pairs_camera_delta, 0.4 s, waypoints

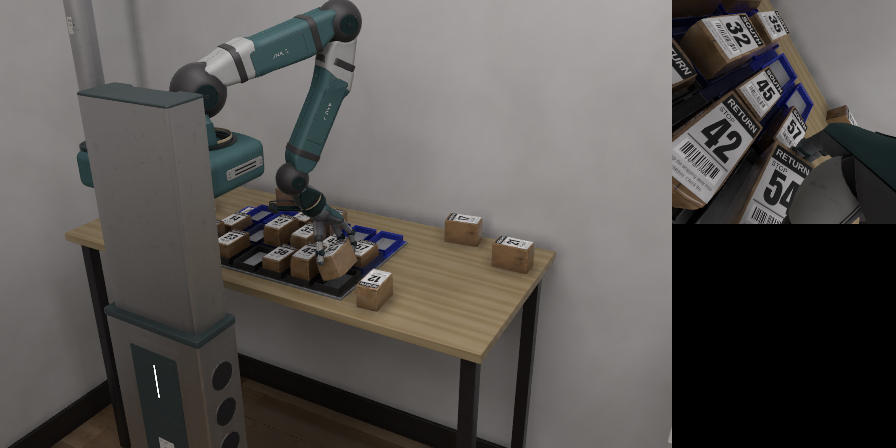R -1 73 1727, 20 97 13, 60 -23 77, 96, tips 16 -12 123, 21 100 126, 4 101 125. Base. Camera 851, -3 -91 -40

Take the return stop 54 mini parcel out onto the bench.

position x=+37 y=-38 z=-9 rotation rx=+6.2 ry=+9.9 rz=+6.6 grip=-13 thumb thumb_x=+0 thumb_y=+26 thumb_z=+4 index index_x=+0 index_y=-11 index_z=+2 middle middle_x=+0 middle_y=-11 middle_z=+0 | base forward=+0 left=+0 turn_left=+0.0
